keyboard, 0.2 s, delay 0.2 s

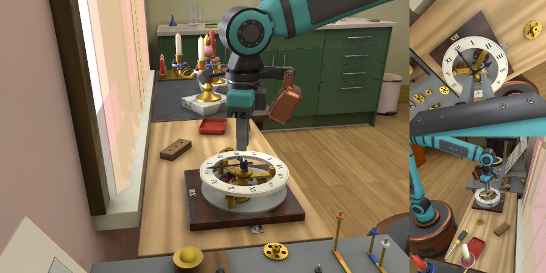R 71 291 645, 0 100 0, 26 0 97, 16. Camera 417, -1 39 92, 100 3 0

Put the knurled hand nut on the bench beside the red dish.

> a17 w43 e4 x16
